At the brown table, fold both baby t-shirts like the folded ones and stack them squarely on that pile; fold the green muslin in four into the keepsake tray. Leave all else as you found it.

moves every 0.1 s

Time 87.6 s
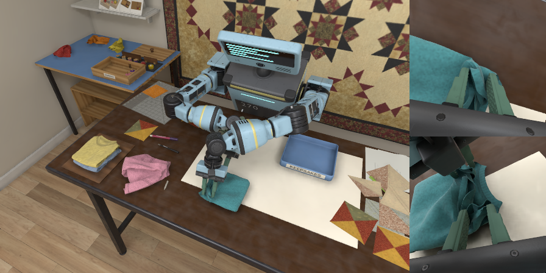C542 R514719430468561428416517552028e464686505 L504720402488592463405500532028e584660444

Le504513494
L499500500e503512496
R495500501500499501500 L495500501e496508501
R491501503501498503500 L491501503e492504506
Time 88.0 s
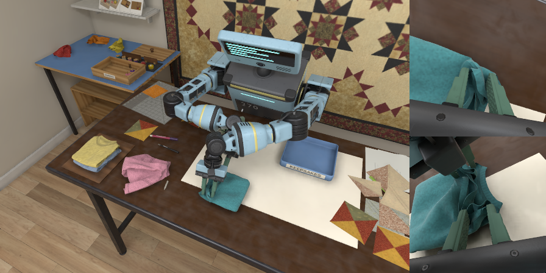C542 R514719430468561428416517551028e463685506 L504720402488592463405500532028e584665443

R488502505502497503500 L488502505500501500500e490505507
R487500504502497503500 L487500504
R487501504502498503500 L487502505500500500500
R488500505501498503500 L488500505
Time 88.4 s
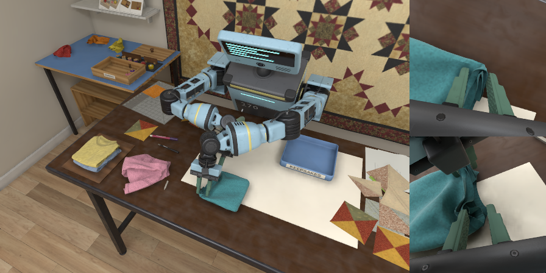C542 R508720432468561428413511548028e459684509 L498721404487592463406500533028e578667447

R488498505501497504500 L488498504
R490497504502497503500 L489497504
R494498502 L494498503
Re499499501 Le499506500
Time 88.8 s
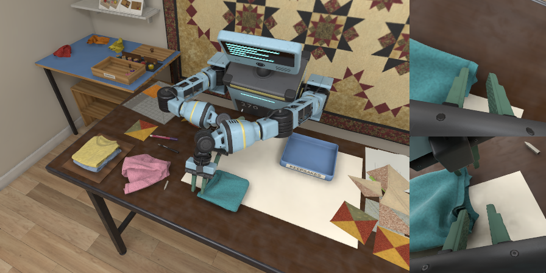C542 R504719433468561428411507545028e456683513 L494720406487592463406500533028e574668451

hold
R499497500500499501504 L499497500500500500504e498504501
R496491501501498503500 L496490501e495501505
R495490502 L495491502e494502506
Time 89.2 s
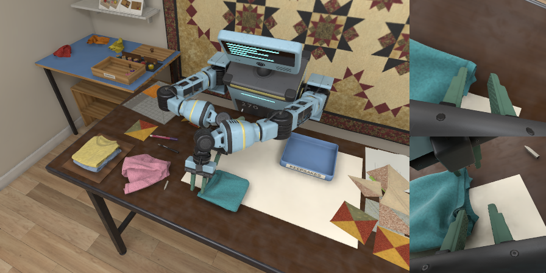C542 R503717433468561428410505544032e455681513 L493718406487592463406500533032e573670451

R497495501501499501500 L497495501e497502504
Le499503501
R500500499500500500504 L500499499500500500504
R501495500501499501500 L500495500500500500500
